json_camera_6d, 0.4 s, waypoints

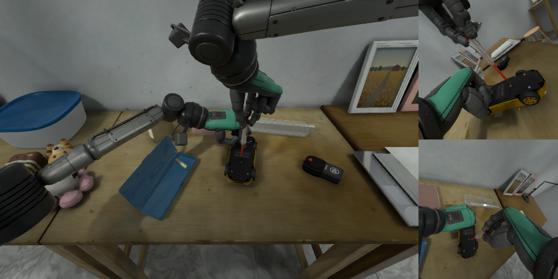R 79 -41 400, 4 74 67, 73 -48 49, 3, tips 14 38 124, 24 55 125, 6 57 125, -10 43 56, -22 42 51. L 94 15 532, 49 63 60, -87 38 32, 0, tips 21 -44 80, 17 -51 125, 6 -44 74, -10 -40 66, -22 -38 60. Base. Head 5 25. Camera 419, -2 -75 -67
{"right": {"position": [0.079, -0.041, 0.400], "rotation": [-0.686, -0.472, 0.554, 0.727, -0.482, 0.489], "gripper": 0.003, "thumb": [0.014, 0.038, 0.124], "index": [0.024, 0.055, 0.125], "middle": [0.006, 0.057, 0.125], "ring": [-0.010, 0.043, 0.056], "little": [-0.022, 0.042, 0.051]}, "left": {"position": [0.094, 0.015, 0.532], "rotation": [0.031, 0.679, -0.733, -0.869, 0.381, 0.316], "gripper": 0.000, "thumb": [0.021, -0.044, 0.080], "index": [0.017, -0.051, 0.125], "middle": [0.006, -0.044, 0.074], "ring": [-0.010, -0.040, 0.066], "little": [-0.022, -0.038, 0.060]}, "base": [0.000, 0.000, 0.000], "head": [0.081, 0.429]}

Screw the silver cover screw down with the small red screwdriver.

{"right": {"position": [0.081, -0.040, 0.401], "rotation": [-0.998, 0.049, -0.036, -0.060, -0.670, 0.740], "gripper": 0.000, "thumb": [0.016, 0.049, 0.121], "index": [0.022, 0.049, 0.122], "middle": [0.006, 0.053, 0.124], "ring": [-0.011, 0.042, 0.056], "little": [-0.021, 0.041, 0.052]}, "left": {"position": [0.094, 0.016, 0.533], "rotation": [0.031, 0.680, -0.733, -0.870, 0.379, 0.315], "gripper": 0.000, "thumb": [0.021, -0.044, 0.080], "index": [0.016, -0.054, 0.125], "middle": [0.006, -0.044, 0.074], "ring": [-0.010, -0.040, 0.067], "little": [-0.022, -0.038, 0.060]}, "base": [0.000, 0.000, 0.000], "head": [0.078, 0.429]}
